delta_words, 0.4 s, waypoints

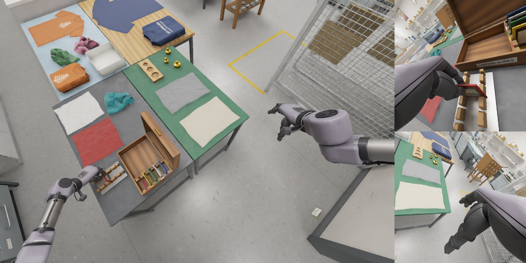R 310 534 272, 0 100 0, -3 0 100, 96, tips 15 -12 123, 26 105 124, 5 106 125, -16 106 122, -40 102 103. L -533 884 129, 7 100 7, -30 9 -95, 0, tips 13 -41 124, 21 -52 125, 5 -44 68, -11 -40 60, -27 -37 54. Base. Camera 1772, 0 91 41, 100 0 0

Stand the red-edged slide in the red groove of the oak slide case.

R right 0 L left 1 up 28 tipaway 0t504483494i499516492m500500496r500499497l500499497 B500500500
